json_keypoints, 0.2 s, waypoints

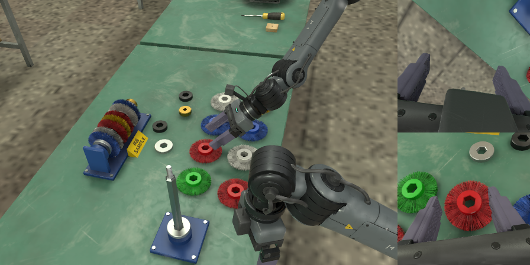R 498 -471 71, 79 -9 -60, -11 -99 0, 67. L 536 -21 189, 12 0 -99, 0 -100 0, 94. Base. Camera 686 345 850, -13 -73 -67, -97 23 -6
{"right": {"points": [402.6, -460.8, 143.3, 502.7, -427.9, 71.2, 493.2, -514.8, 71.3]}, "left": {"points": [521.8, -21.1, 307.6, 536.3, -78.2, 188.5, 536.2, 35.8, 188.5]}, "base": [0.0, 0.0, 0.000]}

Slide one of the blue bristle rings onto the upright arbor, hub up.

{"right": {"points": [383.8, -501.1, 141.4, 487.1, -480.2, 69.3, 467.4, -565.3, 69.3]}, "left": {"points": [521.9, -21.3, 307.7, 536.4, -78.2, 188.5, 536.4, 35.8, 188.6]}}
